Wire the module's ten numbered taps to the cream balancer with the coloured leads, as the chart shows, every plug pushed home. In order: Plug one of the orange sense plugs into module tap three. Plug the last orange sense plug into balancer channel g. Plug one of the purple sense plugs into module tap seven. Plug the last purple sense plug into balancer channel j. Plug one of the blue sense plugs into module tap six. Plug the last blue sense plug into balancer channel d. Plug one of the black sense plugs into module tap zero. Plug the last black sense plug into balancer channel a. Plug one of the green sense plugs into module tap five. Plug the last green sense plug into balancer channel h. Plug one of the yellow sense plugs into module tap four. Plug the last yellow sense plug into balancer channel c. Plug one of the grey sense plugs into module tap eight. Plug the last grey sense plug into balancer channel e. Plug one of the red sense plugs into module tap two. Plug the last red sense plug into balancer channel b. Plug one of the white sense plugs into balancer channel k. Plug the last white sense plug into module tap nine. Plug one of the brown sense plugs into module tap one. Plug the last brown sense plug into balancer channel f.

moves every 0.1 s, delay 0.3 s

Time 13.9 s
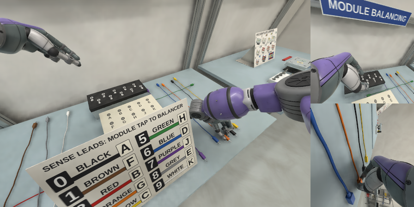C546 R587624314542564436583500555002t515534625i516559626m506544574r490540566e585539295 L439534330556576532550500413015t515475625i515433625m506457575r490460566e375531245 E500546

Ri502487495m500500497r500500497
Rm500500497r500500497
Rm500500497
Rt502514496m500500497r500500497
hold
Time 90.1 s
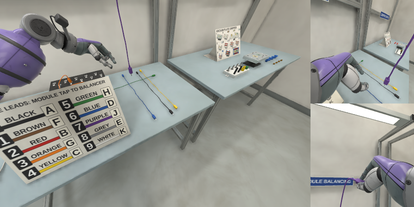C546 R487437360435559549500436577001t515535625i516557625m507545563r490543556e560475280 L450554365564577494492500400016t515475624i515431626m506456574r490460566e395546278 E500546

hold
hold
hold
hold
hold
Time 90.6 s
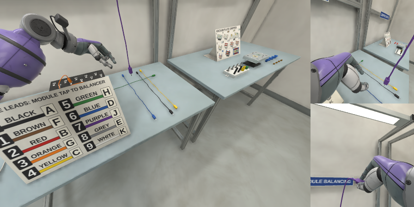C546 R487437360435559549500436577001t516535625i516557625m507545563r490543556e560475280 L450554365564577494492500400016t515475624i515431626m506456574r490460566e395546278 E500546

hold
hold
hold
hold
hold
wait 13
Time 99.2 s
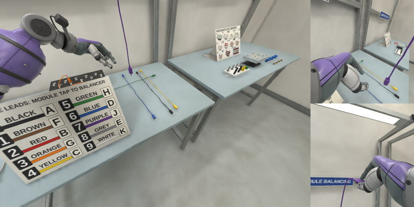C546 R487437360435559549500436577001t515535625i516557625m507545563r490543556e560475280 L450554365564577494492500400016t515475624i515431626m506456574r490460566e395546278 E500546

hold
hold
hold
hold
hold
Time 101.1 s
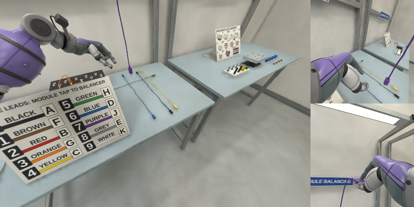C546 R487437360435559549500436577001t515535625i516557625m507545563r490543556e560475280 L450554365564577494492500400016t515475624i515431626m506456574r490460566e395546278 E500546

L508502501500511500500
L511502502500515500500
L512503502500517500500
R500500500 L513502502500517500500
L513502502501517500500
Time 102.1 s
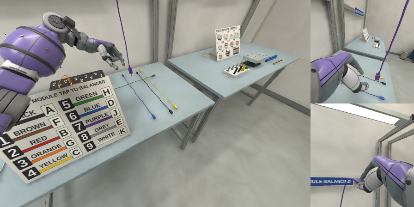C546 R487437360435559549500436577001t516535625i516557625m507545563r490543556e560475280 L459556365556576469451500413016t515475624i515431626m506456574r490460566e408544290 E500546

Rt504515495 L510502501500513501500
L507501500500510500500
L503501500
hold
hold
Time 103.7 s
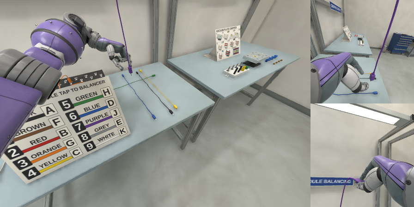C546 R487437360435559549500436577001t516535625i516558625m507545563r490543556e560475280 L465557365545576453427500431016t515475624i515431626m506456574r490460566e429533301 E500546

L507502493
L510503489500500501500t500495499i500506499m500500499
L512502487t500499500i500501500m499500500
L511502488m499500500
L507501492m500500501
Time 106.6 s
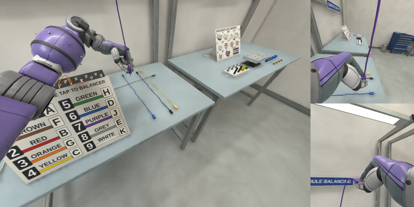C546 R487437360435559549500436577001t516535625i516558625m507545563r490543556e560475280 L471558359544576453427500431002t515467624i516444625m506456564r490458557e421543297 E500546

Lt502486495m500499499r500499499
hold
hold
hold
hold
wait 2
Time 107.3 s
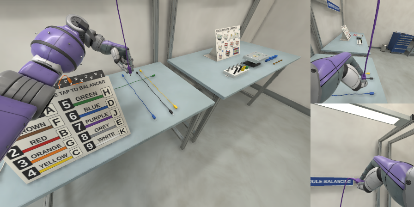C546 R487437360435559549500436577001t516535625i516558625m507545563r490543556e560475280 L471558359544576453427500431002t515467624i516444625m507455562r490457556e421543297 E500546

R505502501498501500500t501514495 L495498500500497500500e491498496
R511505503496502500500 L488495499500493500500
R520508505492503501500 L478491499500488500500
R527512506489504501500 L470489498500484500500
R531513507488504502500 L466487499500481500500
R530514506488504501500 L467487498500481500500
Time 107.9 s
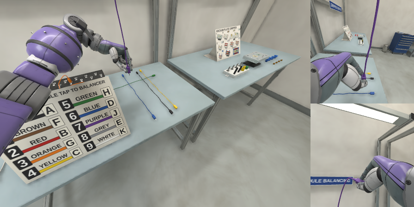C546 R490439361436560548501439579001t516535625i516557625m507545563r490543556e562475280 L468557359547577456432500427002t515467624i516444625m507455562r490457555e415543294 E500546

R531514507488504501500 L467487499500481499500
R530515507488504501500 L467486499500481499500
R528521508488505502500 L469481499500482500500
R524528507488505501500 L474473499500483500500
R521538507488504501500 L478462500500483500500
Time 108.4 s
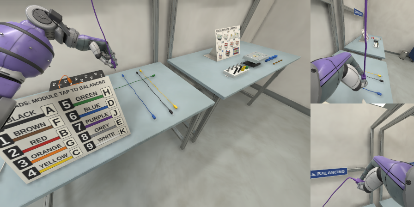C546 R505446364437568539509457590001t516535624i516557625m507545563r490543556e567477280 L451550360559576474460500408002t515467624i516444625m507455562r490457555e399544282 E500546

R518546507489503501500 L481454501500484500500
R516550506490503501500 L483451502500484501500e495473498
R515552506490504501500 L483450502500484501500e497472499
R515551506489504501500t502516495i503484494e521516500 L484451501500484500500e500473500
R515552506489504501500t502514496i503486495 L483450501500484500500
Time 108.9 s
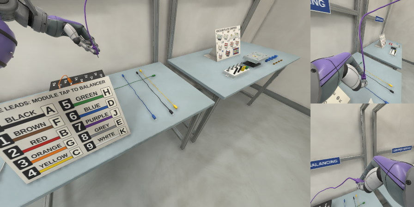C546 R517465367438573529517476596001t516535624i516557625m507545563r490543556e578484282 L439532360564576493489500401002t515467624i516444625m507455562r490457555e393535278 E500546

R514550506490503502500t502516495i503484494 L485450501500485500500
R512552507490502502500t502514496i502486495 L487452502501486500500
R504551506493500502500 L495451503504490500500
R494551504496498503500 L504451504506495501500
R486550503498496504500 L513452504509500502500
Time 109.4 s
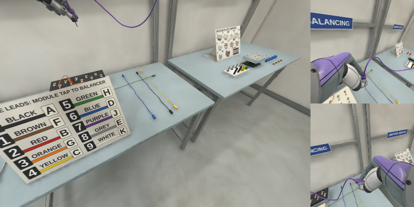C546 R524492370438576520523494597001t516535625i517557626m507545563r490543556e588494283 L430507362564576511517500402002t515467624i516444625m507455562r490457555e395521279 E500546

R482551503499495505500e508523505 L518451505511503502500
R480551503500495505500e504522507 L519452506511504501500
R480549503501495505500t502516495i502484494e503523507 L519453506511504501500
R480550503501495505500t502514496i501486495e501524508 L519453505511504502500
R479549503501494505500 L520452505512504502500
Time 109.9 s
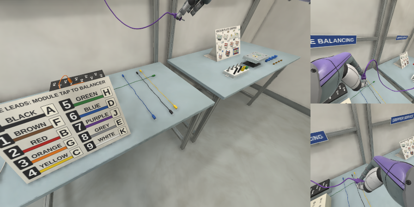C546 R520516372433573512519501598001t516535625i517558626m507545563r490543556e592504285 L433484364562575523522512403002t515467624i516444625m507455562r490457555e402510283 E500546

R476547502500494506500t502514495 L523458507512504501500
R471541500500494507500 L527462509514504501500
R463533497501493507500 L535470512516505502500
R456526495501492508500 L542478515517505502500
R454521494501491508500 L544483517517505502500e517502508
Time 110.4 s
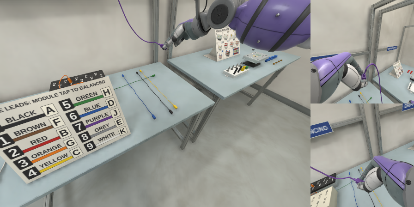C546 R508540373426567506510502600001t516535625i516558626m507545563r490543556e592517289 L444460367562572532514531406002t515467624i516444625m507455562r490457555e415494285 E500546

R454520494500491508500t503515495i503484494 L544484516518506501500
R465515495501494506500 L534488512514505501500
R476511496501496505500t502510497i502489496 L524493508509503501500
R488505498t500504499i500496499 L512495504505502500500
R496502499t499500500i499501500
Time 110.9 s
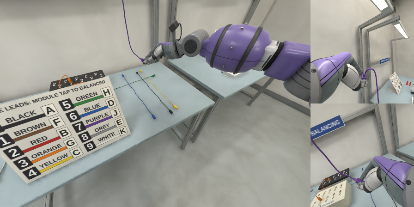C546 R486554370417556495494501600001t516535625i516558626m507545563r490543556e582528296 L464447375563563546503557418002t515467624i516444625m507455562r490457555e426491289 E500546

Rt499499500i499502500
R500500500t500498500i500502500 L500500500
Rt500498500i500502500
Rt500495500i500505500m500500502r500499502
Rt499492500i499509500m500498504r500499505
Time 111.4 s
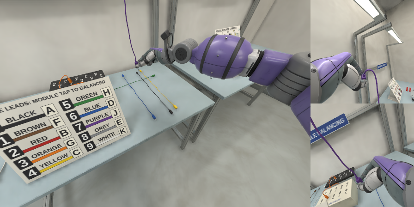C546 R480557369415552492491500600004t516533625i515560626m507545563r490543556e579531298 L471445378564559549500564423002t515467624i516444625m507455562r490457555e430492291 E500546

Rm500499507r500498506
Rm499500504r500498506
Rm499500502r500499505
Rm500500502
Ri500499499m500500502r500500502
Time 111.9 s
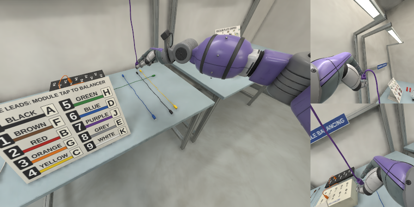C546 R480557369415552492491500600016t515525625i515569626m507543568r490541561e579531298 L471445378564559549500564423002t515467624i516444625m507455562r490457555e430492291 E500546

Rm500500502r500500501
Rm500500502
R505499500m500500502
R511498501m500500502
R519496502m500500502
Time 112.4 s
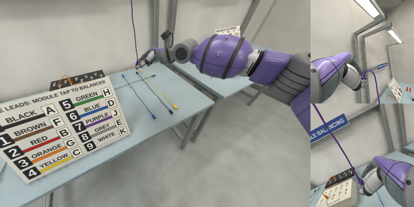C546 R480557369415552492491500600017t515524625i515569625m506543571r490540566e579531298 L471445378564559549500564423002t515467624i516444625m507455562r490457555e430492291 E500546

R524495502t500501499i500499500m500501502
R525495502500500498500
R523496502500500495500t500501500e511493495
R517496501501499490500e506485497
R513498501501499486500
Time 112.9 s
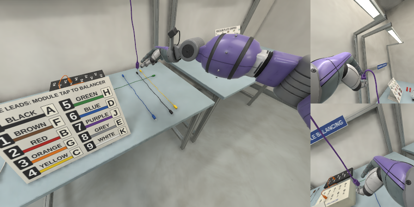C546 R487555370415552493491500600017t515525625i515569625m507543574r490540566e583532296 L471445378564559549500564423002t515467624i516444625m507455562r490457555e430492291 E500546

R510497501501500484500
R509499501501500484500
R507499501501500487500
R505499501501500491500
R503499500
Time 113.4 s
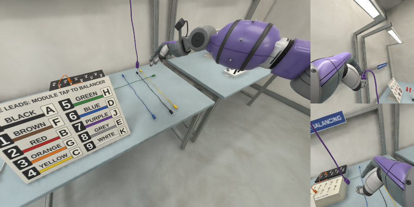C546 R496554370428569493491500600016t515526625i515569625m507544574r490540566e585523295 L471445377564559549500564423002t515467624i516444625m507455562r490457555e430491290 E500546

hold
hold
hold
R497501500501503500500
R493503498502506502500
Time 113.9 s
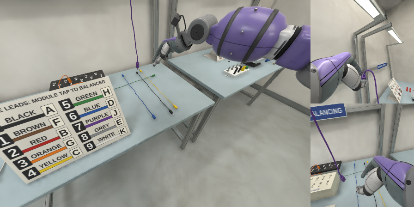C546 R499554370436576494491500600016t515526625i515569625m507544574r490540566e584521295 L471445377564559549500564423002t515467624i516444625m507455562r490457555e430491290 E500546

R488504496504509504500
R485506495505512506500
R482506493505513507500
R482506493505513507500
R485505495504511505500
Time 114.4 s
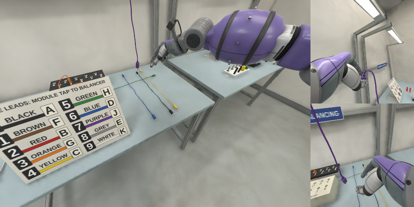C546 R495555370433574503501496600016t515526625i515569625m507544574r490540566e585520294 L471445377564559549500564423002t515467624i516444625m507455562r490457555e430491290 E500546

R490503498503508504500
R495501499
hold
hold
hold
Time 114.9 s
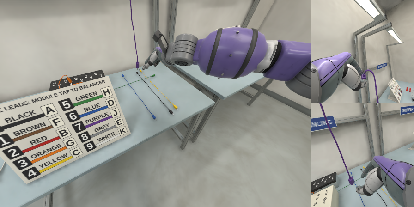C546 R488557368428566521520490598016t515526625i515569625m507544574r490540566e583526296 L471445377564559549500564423003t515467624i516444625m507455562r490457555e430491290 E500546

R496501502499501500500t500503499e495496502
R491501503t501507498i501495499m500500498r500500499
R485501504498500500500t500502500i501500500m499500500r500500501
R482503504t500504499i500496499m500500499r500500499
R485501504499500500500t501508498i501492498m500500497r500500497
R491501502t501512497i501488497r500500497
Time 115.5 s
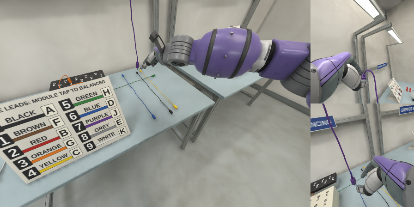C546 R485557369428567521520491597010t515530623i516566625m507544573r490540565e581525297 L471445378564559549500564423002t515467624i516444625m507455562r490457555e430491290 E500546

R496499501t499494501i499503501m500500502r500500502
Rt499490502i499507502m500500502r500500503
Rt499489502i499508502m500500502
Rt500500501i500500501m500500501
Rt500506500i500496500
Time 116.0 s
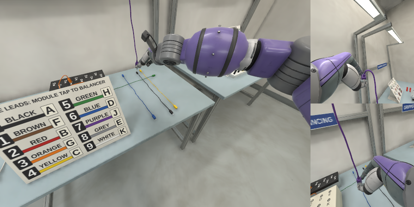C546 R480558370428567520520493598006t515532623i516563624m506543572r490540565e575525299 L471445378564559549500564423002t515467624i516444625m507455562r490457555e430491290 E500546

Rt500507500i500494500
Rt500506500i500494500
Rt500504500i500495500
Rt500504500i501494500
hold
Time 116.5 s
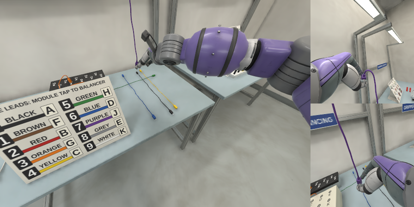C546 R480558370428567520520493598006t515532624i515563626m506543574r490540566e575525299 L471445378564559549500564423002t515467624i516444625m507455562r490457555e430491290 E500546

Rt501505498i501494498r500500499
Rt501511496i501490496m500500497r500500497
Rt502515494i502486494
Ri502487495m500500497r500500497
Ri502486495m500500497r500500497
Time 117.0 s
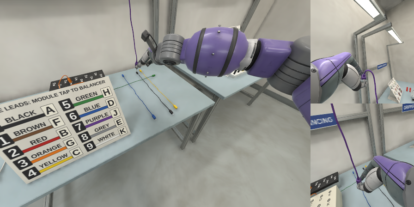C546 R480558370428567520520493598002t515534625i516558626m506543574r490540566e575525299 L471445378564559549500564423002t515467624i516444625m507455562r490457555e430491290 E500546

Rt501514496m500500497r500500497
Rm500500497r500500497
hold
Rm500500497r500501497
hold
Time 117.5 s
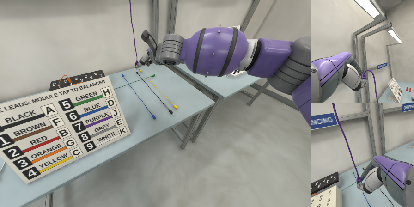C546 R480558370428567520520493598000t515536624i516558625m507544569r490540560e575525299 L471445378564559549500564423002t515467624i516444625m507455562r490457555e430491290 E500546

hold
R509501496499501499500m500500497r500501499 L496506502498500500500
R520501492498502498500 L491513504496500500500
R535501487498504498500 L484522507492500500500
R544502483497506498500m500501499r500501499 L481529508489500500500
R551503480497507497500e539494477 L477534510487500500500
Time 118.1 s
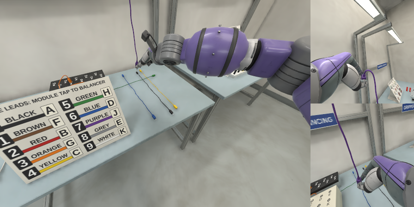C546 R482558369429568520521493598000t515536624i516558625m507544564r490542557e578524298 L470447378564560548500563422002t515467624i516444625m507455562r490457555e429492291 E500546

R552503479497506497500 L477536511487500500500
R550500480497506497500 L479538510488500500500
R546497481496505497500 L483542508487500501500
R539491484497504498500 L489548506487500501500
R534486486498503498500 L495552504487500501500
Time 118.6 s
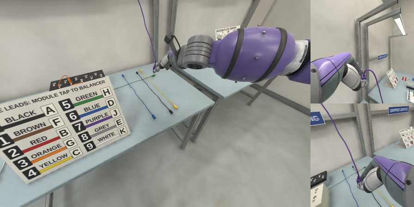C546 R506559360434571524531496595001t515536624i516558625m507545563r490543556e597523286 L459463382565568535500546411002t515467624i516444625m507455562r490457555e427496292 E500546

R530484487498502498500 L498555504487499500500e482532504
R530481487498502498500 L499556503487500500500
R530482487499502499500e517491475 L500556502487500500500
R529482488499503499500 L501555502487501500500
R529482488498503499500 L500556502487500500500
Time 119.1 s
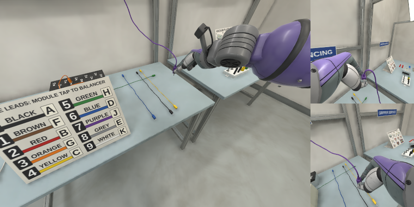C546 R523554353438574526537499593001t515536624i516558625m507545563r490543556e607521276 L455486384564574521501527404002t515467624i516444625m507455562r490457555e422506294 E500546

R525482490498501498500 L502552500488500501500
R512481497498497496500 L509540489491501503500
R495480505498494494500 L518523476494502505500
R478478511498491492500 L526509464497502507500e482512491
R468477515498488491500 L532502457499503509500e484505491
